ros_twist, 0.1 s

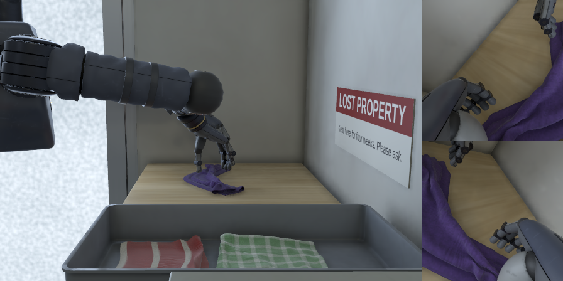R 585 24 66, 1 0 -100, 100 6 1, 70, tips 15 4 124, 21 89 125, 4 89 125, -12 89 121, -28 91 109. L 684 219 81, 1 0 -100, -69 73 0, 61, tips 15 -9 124, 21 -85 126, 4 -84 125, -12 -84 122, -28 -86 110. Base. Camera -65 -1179 355, 47 87 -15, 88 -47 0

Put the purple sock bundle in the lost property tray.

right_twist: {linear: {x: 0.008, y: 0.061, z: 0.007}, angular: {x: -0.01, y: 0.01, z: 0.64}}
right_gripper: {position: 0.070}
right_thumb: {thumb_x: 0.000, thumb_y: 0.000, thumb_z: 0.000}
right_index: {index_x: 0.000, index_y: 0.000, index_z: 0.000}
right_middle: {middle_x: 0.000, middle_y: 0.000, middle_z: 0.000}
right_ring: {ring_x: 0.000, ring_y: 0.000, ring_z: 0.000}
right_little: {little_x: 0.000, little_y: 0.000, little_z: 0.000}
left_twist: {linear: {x: -0.011, y: 0.009, z: 0.043}, angular: {x: 0.00, y: 0.00, z: 0.00}}
left_gripper: {position: 0.061}
left_thumb: {thumb_x: 0.000, thumb_y: 0.000, thumb_z: 0.000}
left_index: {index_x: 0.000, index_y: 0.000, index_z: 0.000}
left_middle: {middle_x: 0.000, middle_y: 0.000, middle_z: 0.000}
left_ring: {ring_x: 0.000, ring_y: 0.000, ring_z: 0.000}
left_little: {little_x: 0.000, little_y: 0.000, little_z: 0.000}
cmd_vel: {linear: {x: 0.000, y: 0.000}, angular: {z: 0.00}}
